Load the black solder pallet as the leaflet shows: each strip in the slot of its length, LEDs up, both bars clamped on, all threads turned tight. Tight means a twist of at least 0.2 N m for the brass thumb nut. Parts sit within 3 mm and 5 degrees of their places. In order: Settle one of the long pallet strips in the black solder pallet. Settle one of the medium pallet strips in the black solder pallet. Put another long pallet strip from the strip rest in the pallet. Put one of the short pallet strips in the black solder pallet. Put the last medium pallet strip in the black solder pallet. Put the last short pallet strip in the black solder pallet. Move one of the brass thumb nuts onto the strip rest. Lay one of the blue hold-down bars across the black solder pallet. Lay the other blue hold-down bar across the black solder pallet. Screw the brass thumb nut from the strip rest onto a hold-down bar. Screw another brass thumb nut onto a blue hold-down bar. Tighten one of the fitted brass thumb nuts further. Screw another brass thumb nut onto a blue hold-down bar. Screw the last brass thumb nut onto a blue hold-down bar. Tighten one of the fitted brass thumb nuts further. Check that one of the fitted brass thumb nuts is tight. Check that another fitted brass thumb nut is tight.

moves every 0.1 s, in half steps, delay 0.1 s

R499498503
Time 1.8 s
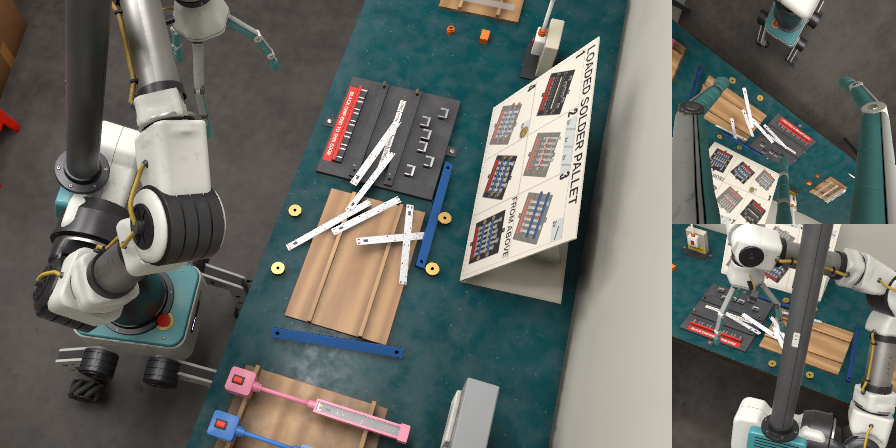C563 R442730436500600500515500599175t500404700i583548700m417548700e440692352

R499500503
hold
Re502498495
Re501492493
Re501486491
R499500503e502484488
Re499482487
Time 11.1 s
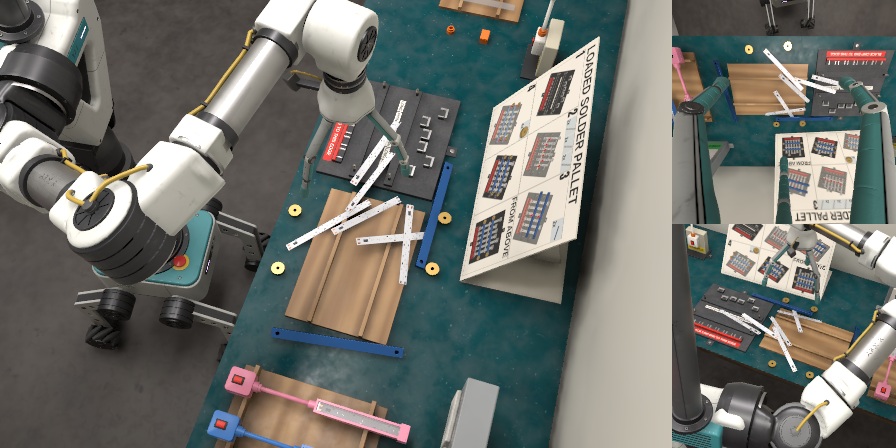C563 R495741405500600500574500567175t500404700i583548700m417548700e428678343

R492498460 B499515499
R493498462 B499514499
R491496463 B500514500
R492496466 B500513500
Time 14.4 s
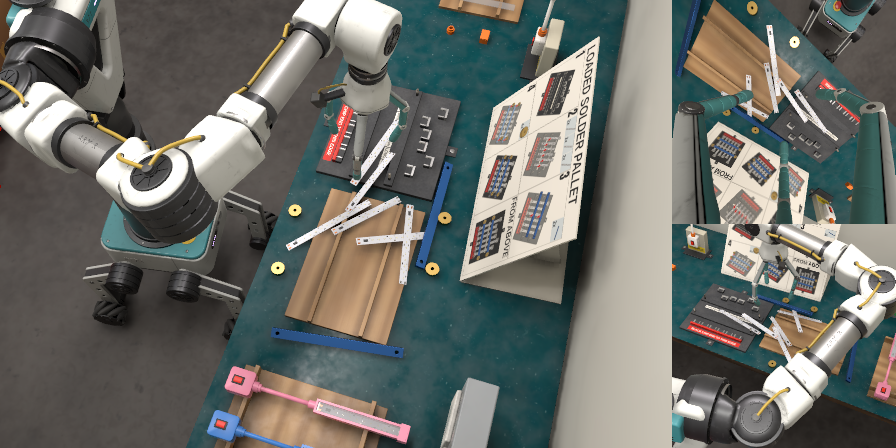C563 R501762425495600498511503599103t500443700i551529700m450529700e437690362

R518558564502442506500t500512500i490494500m510494500e545536544
R516558565502442506500t500512492i490494498m510494495e544536547
R516558565504442505500t500512481i490494487m510494485e539532546
R516558563504440505500t500512470i490494477m510494474
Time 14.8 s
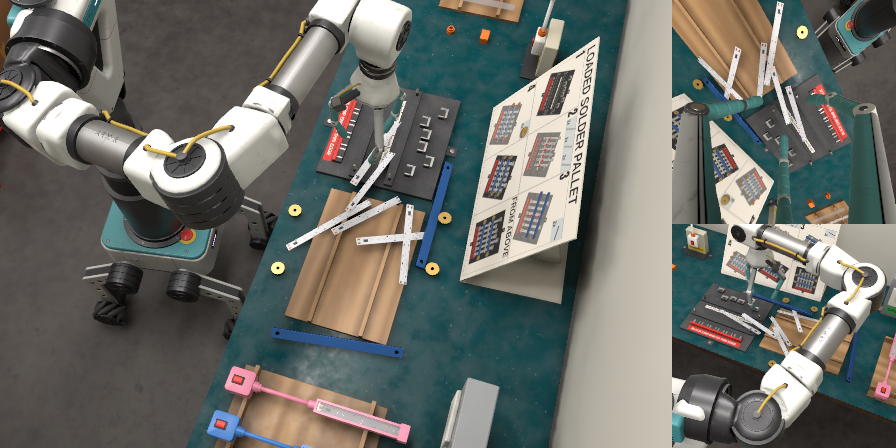C563 R504772434492600497479501598070t500460694i537521698m464521696e445696369

R517558562504440505500t500511478i490494473m510495475
R516560563504440505500t500511489i491495482m509495485
R517560562504442505500t500503498i493496492m507496495
R516558563504442505500t500503500i499499498m502499499
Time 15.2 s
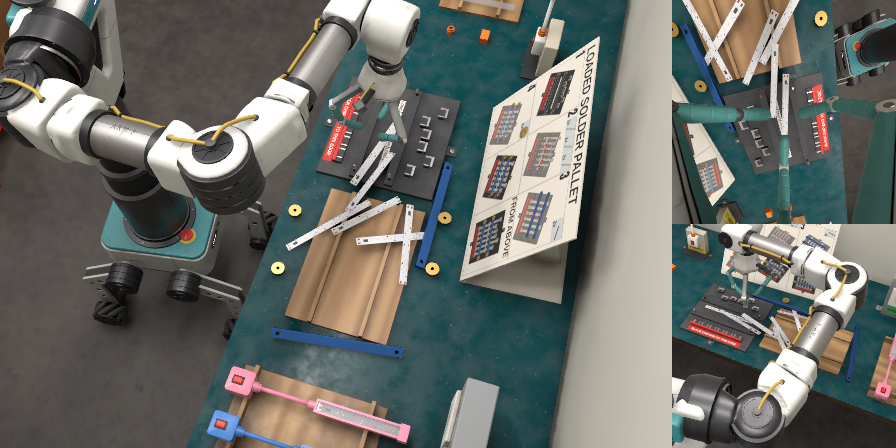C563 R506781444490599496448498586038t500476667i523513668m478513668e451701377

R515558561504446505500t500501500i499500499m501499499
R513556557504448505500t500505498i496498498m504498498
R511558547504456505500t500501500i498499500m501499500e522538547
R510558539503464503500t500502499i498499499m503498499e516534539
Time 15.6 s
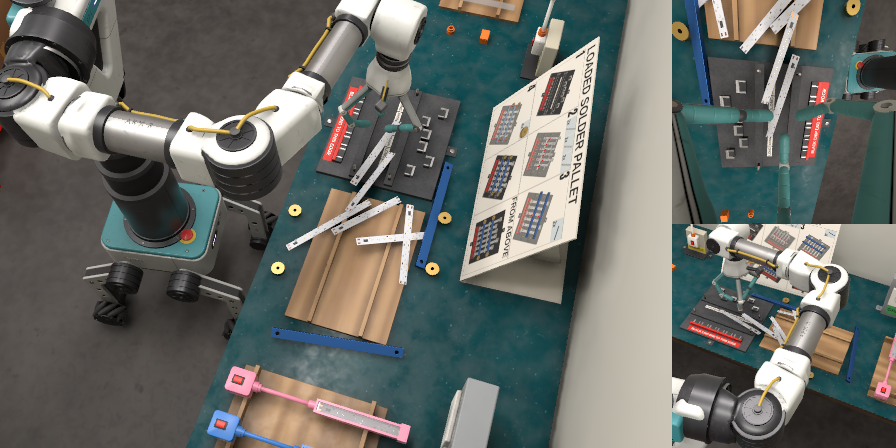C563 R509791453488599495425494566030t500479666i519511666m482511666e457708387

R506556530503472501500t500499501i501500501m499501501
R503554523503480501500
R502550514m498501501
R501544508
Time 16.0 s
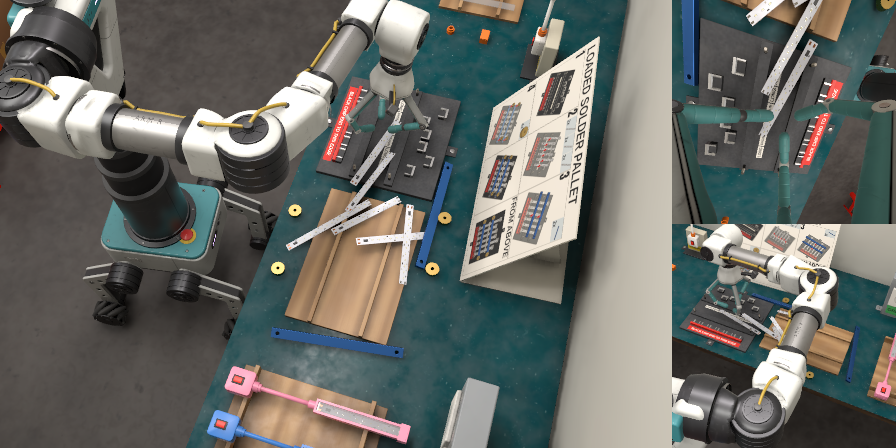C563 R510800458487599495416492554031t500478667i520511667m481511667e459714392

R499530503
hold
hold
hold
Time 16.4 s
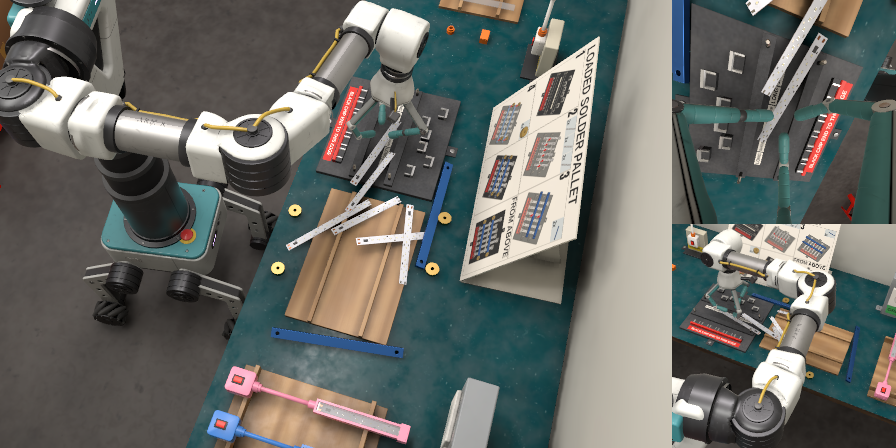C563 R510805458487599495416491553032t500478667i520511667m481511667e459717393

hold
hold
hold
R497496503
R496496506
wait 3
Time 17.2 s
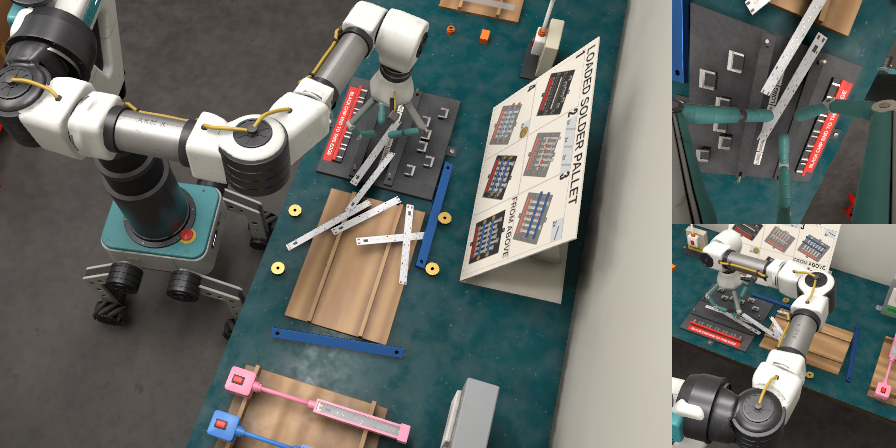C563 R510805458487599495416491553032t500478667i520511667m481511667e459717393

hold
R499512498502500504500
R498528496503500507500
R498540494506500508500
R498542494506500508500
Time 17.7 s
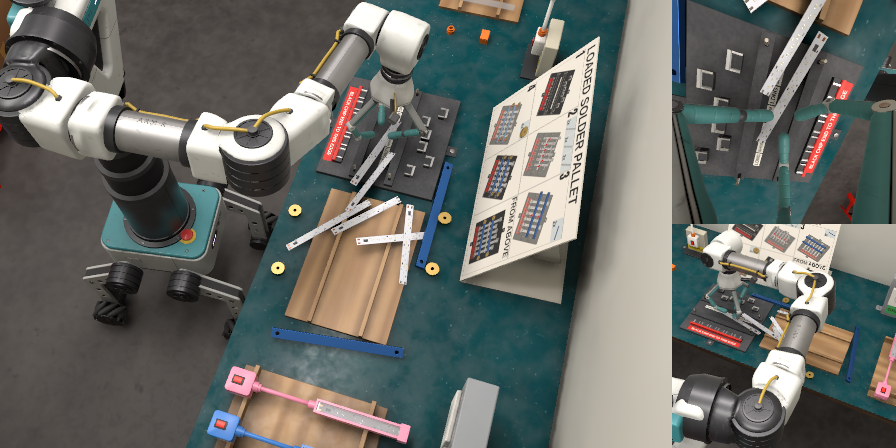C563 R510806458485599496416490553032t500478667i520511667m481511667e460719394

R494538496
R495530498
R496518500e502508504
hold
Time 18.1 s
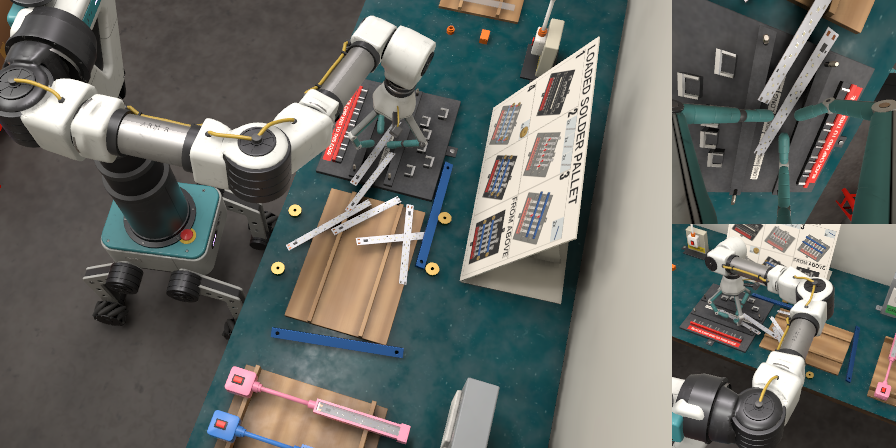C563 R509813457482598499416485553032t500478667i520511667m481511667e459723393

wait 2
Rt500499501
R497500503
Rt500502501i498499501m502499500
Rt500504500i496498500m504498500
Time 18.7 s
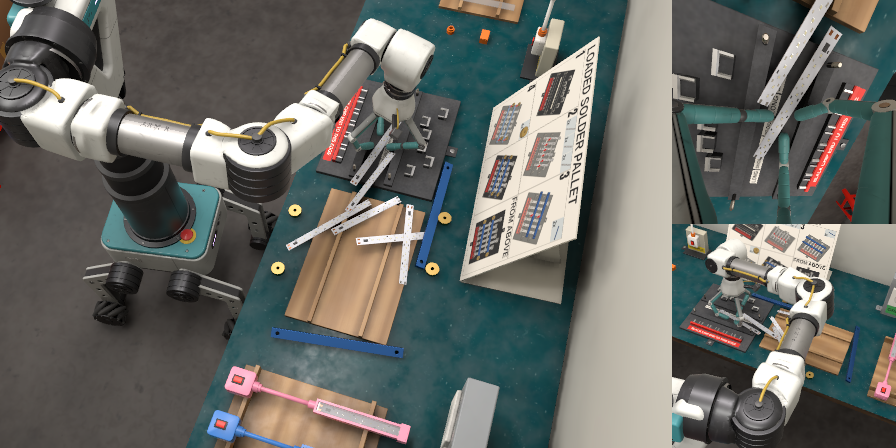C563 R509814457482598499416485552032t500478667i520511667m481511667e460723394

Rt500505500i496498500m504498500
Rt500505500i495498500m504498500
Rt500504501i496498500m504497500
Rt500499501i496498500m504497500
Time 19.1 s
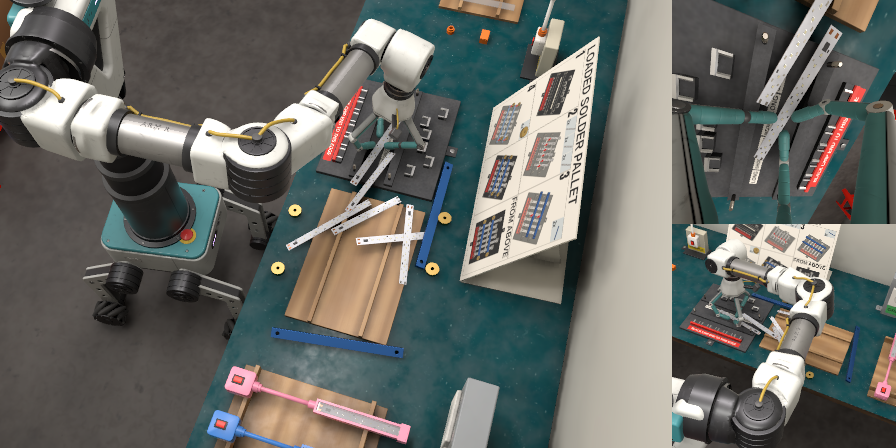C563 R509814457482598499416485553021t500484667i515509667m485509667e460723394

Ri496497500m504497500
Ri496497500m504497500
Ri495497500m504497500
Ri495497500m504497500
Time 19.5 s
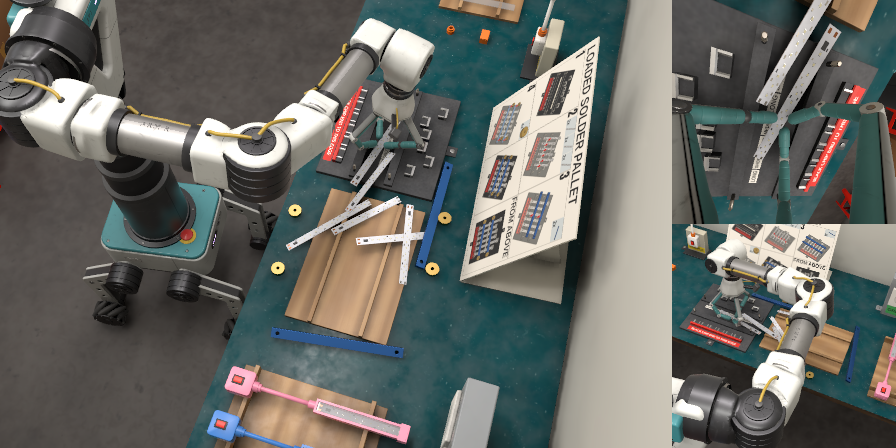C563 R509814457482598499416485552015t500483668i510506668m489507668e460723394

Ri495497500m504497500
Ri495496499m504496500
Ri495496499m504496500
Ri499498498m501498499
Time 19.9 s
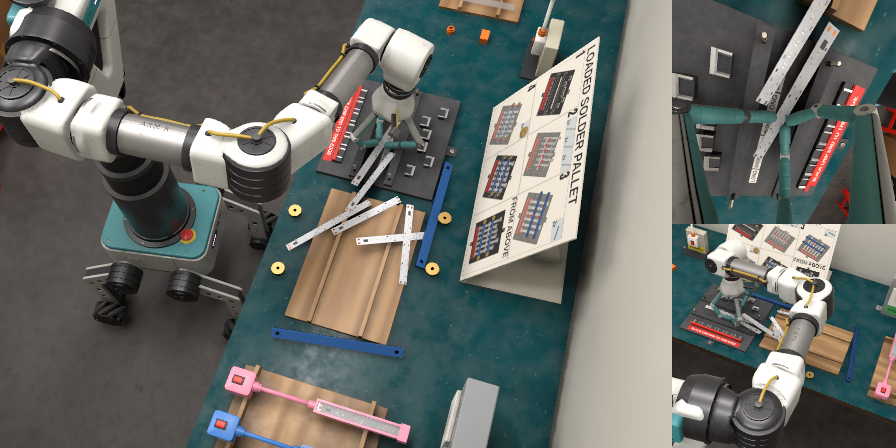C563 R509814458482598499416485552010t500482668i506505669m493505668e460723394

Rt500504498i496497496m503497497
R498500501t500504498i496497496m504497497
hold
hold
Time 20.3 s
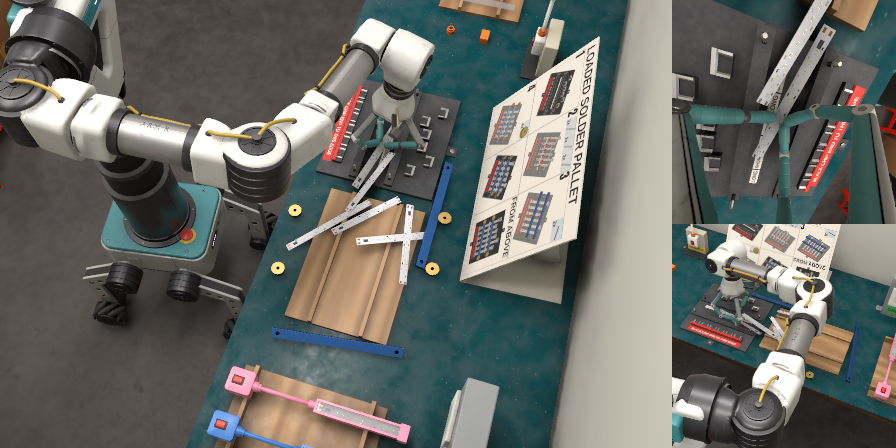C563 R509814457482598499416485552007t500483667i505503668m495504667e460723394

R498482501
R500464504500504500500
R509442516497522499500
R520432533492546497500
